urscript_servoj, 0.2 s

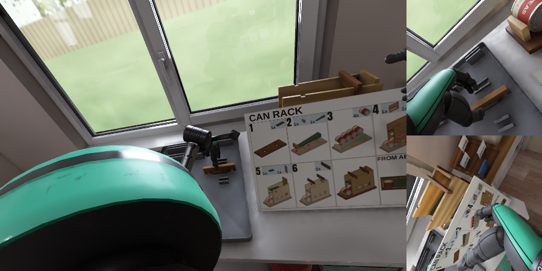R joints 119 -12 -85 30 116 -75 85, 619 216 341, -39 79 -47, 65 -12 -75, 96, tips 15 -12 123, 21 106 124, 4 106 125, -13 107 122, -28 104 102. L joints -2 18 47 127 11 -90 25, 341 557 66, -2 1 -100, -53 -85 0, 39, tips 15 -20 124, 23 -74 125, 7 -74 125, -10 -40 66, -21 -40 59. Torso joints 129. Base. Head 63 27. Camera 168 82 520, 26 80 -54, 86 -45 -25
servoj([2.0773, -0.2124, -1.4798, 0.5181, 2.0187, -1.3126, 1.4759]) # right
rq_move(0) # right
set_thumb([0.015, -0.012, 0.123]) # right
set_index([0.021, 0.106, 0.124]) # right
set_middle([0.004, 0.106, 0.125]) # right
set_ring([-0.013, 0.107, 0.122]) # right
set_little([-0.028, 0.104, 0.102]) # right
servoj([-0.0324, 0.3065, 0.8220, 2.2127, 0.1943, -1.5773, 0.4325]) # left
rq_move(151) # left
set_thumb([0.015, -0.020, 0.124]) # left
set_index([0.023, -0.074, 0.125]) # left
set_middle([0.007, -0.074, 0.125]) # left
set_ring([-0.010, -0.040, 0.066]) # left
set_little([-0.021, -0.040, 0.059]) # left
set_torso([0.129])
set_base([0.000, 0.000, 0.0000])
set_head([1.1063, 0.4630])

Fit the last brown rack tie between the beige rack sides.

servoj([-0.0415, 0.2891, 0.8073, 2.1949, 0.1799, -1.5393, 0.4358]) # left
rq_move(173) # left
set_thumb([0.015, -0.025, 0.124]) # left
set_index([0.023, -0.069, 0.125]) # left
set_middle([0.007, -0.070, 0.125]) # left
set_little([-0.022, -0.040, 0.058]) # left
set_base([0.000, 0.000, -0.0003])
